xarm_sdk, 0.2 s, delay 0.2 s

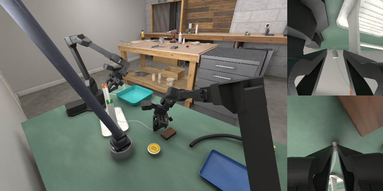R 187 -8 16, -34 21 -92, -60 -80 4, 8. L 103 334 135, -78 5 -63, -5 -100 -2, 30. Camera -142 -383 502, 51 70 -50, 79 -62 -5
right.set_servo_cartesian([186.6, -7.7, 15.8, 177.6, 23.6, -37.5])
right.set_gripper_position(97)
left.set_servo_cartesian([103.3, 334.0, 135.3, -178.1, 51.1, -1.3])
left.set_gripper_position(381)

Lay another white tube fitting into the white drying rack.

right.set_servo_cartesian([186.6, -7.8, 15.8, 177.6, 23.6, -37.6])
right.set_gripper_position(0)
left.set_servo_cartesian([102.2, 333.8, 134.4, -178.0, 51.1, -1.4])
left.set_gripper_position(160)
